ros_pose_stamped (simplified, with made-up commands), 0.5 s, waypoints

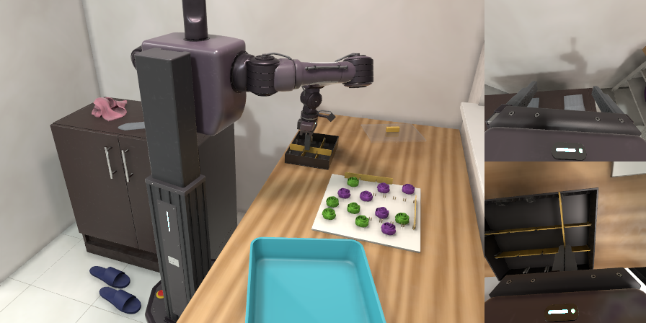R 448 -229 60, 0 1 -100, -99 -17 0, 1. L 571 345 233, 73 18 -66, 8 -98 -18, 110. Base. Camera -956 -776 809, 75 46 -48, 51 -86 -2
right_pose: {position: {x: 0.4477, y: -0.2289, z: 0.0599}, orientation: {x: -0.765, y: 0.644, z: 0.002, w: 0.003}}
right_gripper: {position: 0.0008}
left_pose: {position: {x: 0.5707, y: 0.3452, z: 0.2332}, orientation: {x: -0.911, y: 0.001, z: -0.402, w: 0.098}}
left_gripper: {position: 0.1100}
base: {forward: 0.0000, left: 0.0000, turn_left: 0.000}

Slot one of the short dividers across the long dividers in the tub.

right_pose: {position: {x: 0.4467, y: -0.2288, z: 0.0329}, orientation: {x: -0.765, y: 0.644, z: -0.002, w: 0.002}}
right_gripper: {position: 0.0001}
left_pose: {position: {x: 0.5709, y: 0.3452, z: 0.2332}, orientation: {x: -0.911, y: 0.001, z: -0.402, w: 0.098}}
